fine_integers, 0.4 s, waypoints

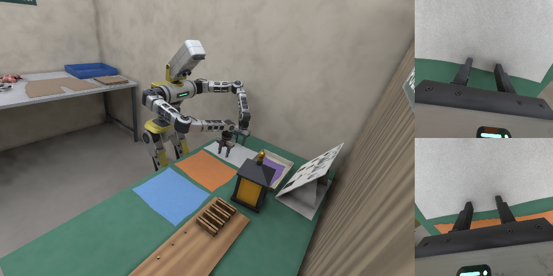R 488 14 847, 0 0 -100, 100 0 0, 46. L 488 223 848, 0 0 -100, -100 0 0, 46. Base. Camera 1018 -984 1596, -48 72 -50, 78 61 13
48833,1418,84676,-22155,-22229,3,4624,48814,22298,84752,-22150,22250,-4,4561,0,0,0

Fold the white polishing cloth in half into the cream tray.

48850,1410,83935,-22163,-22229,-6,4624,48812,22308,83931,-22146,22240,-18,4562,28,-1,0
